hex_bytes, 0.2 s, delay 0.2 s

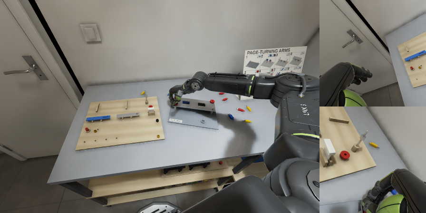R 87 517 533, 0 100 0, -68 0 73, 0, tips 28 49 119, 23 55 126, 6 59 125, -10 43 56, -22 42 50. L -389 200 140, 0 100 0, 39 0 -92, 96, tips 15 12 123, 21 -106 124, 4 -106 125, -13 -107 122, -28 -104 102. Base. Head -23 46. Camera 574, 0 72 70, 100 0 0

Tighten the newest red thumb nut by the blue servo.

8078037ED800800800FFE7F87BA81D80B82281080381C816800800800800800800800800800800800800000800800800800800800800800800800800800800800800800800800800800
